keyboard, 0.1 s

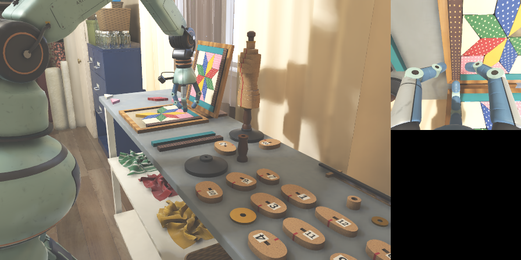R -38 324 1193, 4 100 2, 9 -2 100, 43, tips 0 -29 147, 25 14 146, -25 15 147. Base. Camera 394, 0 33 94, 100 1 0

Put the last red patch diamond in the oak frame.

B 0 2 0.0
